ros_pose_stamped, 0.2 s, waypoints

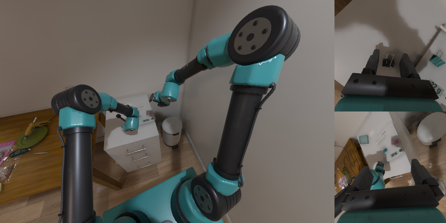R 556 -198 990, 61 16 -78, -34 -83 -44, 94. L 642 58 744, 60 29 -75, 44 -90 1, 51. Camera 42 -32 1499, 60 -27 -75, -41 -91 0
right_pose: {position: {x: 0.5560, y: -0.1979, z: 0.9905}, orientation: {x: -0.911, y: 0.241, z: -0.290, w: 0.165}}
right_gripper: {position: 0.0940}
left_pose: {position: {x: 0.6420, y: 0.0578, z: 0.7444}, orientation: {x: -0.911, y: -0.212, z: -0.345, w: 0.076}}
left_gripper: {position: 0.0507}

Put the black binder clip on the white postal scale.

left_pose: {position: {x: 0.6435, y: 0.0586, z: 0.7268}, orientation: {x: -0.910, y: -0.215, z: -0.345, w: 0.077}}
